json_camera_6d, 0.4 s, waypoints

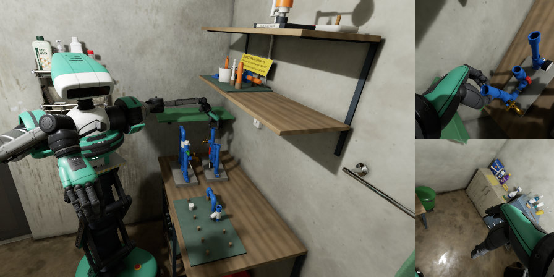R -314 170 627, -7 90 42, 72 34 -60, 96, tips 15 -12 123, 21 106 124, 4 106 125, -13 107 122, -28 104 102. L 43 -69 1705, -8 88 46, -97 -17 15, 21, tips 15 -28 124, 24 -64 126, 6 -64 125, -10 -43 56, -22 -42 51. Base. Camera 939, 7 -91 -42
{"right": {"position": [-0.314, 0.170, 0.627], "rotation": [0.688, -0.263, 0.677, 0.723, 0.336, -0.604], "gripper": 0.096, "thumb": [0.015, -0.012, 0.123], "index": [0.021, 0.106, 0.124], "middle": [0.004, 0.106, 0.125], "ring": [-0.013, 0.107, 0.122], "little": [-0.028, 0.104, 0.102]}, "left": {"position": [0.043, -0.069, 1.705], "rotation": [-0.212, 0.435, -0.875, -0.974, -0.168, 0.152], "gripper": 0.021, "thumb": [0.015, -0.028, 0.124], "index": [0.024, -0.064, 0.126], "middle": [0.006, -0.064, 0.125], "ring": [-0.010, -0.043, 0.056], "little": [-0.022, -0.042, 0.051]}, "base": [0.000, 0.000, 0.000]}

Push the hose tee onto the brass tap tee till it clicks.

{"right": {"position": [-0.314, 0.170, 0.627], "rotation": [0.688, -0.263, 0.677, 0.723, 0.336, -0.604], "gripper": 0.096, "thumb": [0.015, -0.012, 0.123], "index": [0.021, 0.106, 0.124], "middle": [0.004, 0.106, 0.125], "ring": [-0.013, 0.107, 0.122], "little": [-0.028, 0.104, 0.102]}, "left": {"position": [0.041, -0.059, 1.713], "rotation": [-0.212, 0.435, -0.875, -0.974, -0.169, 0.152], "gripper": 0.006, "thumb": [0.020, -0.067, 0.105], "index": [0.020, -0.042, 0.117], "middle": [0.006, -0.046, 0.116], "ring": [-0.011, -0.042, 0.056], "little": [-0.021, -0.042, 0.051]}, "base": [0.000, 0.000, 0.000]}
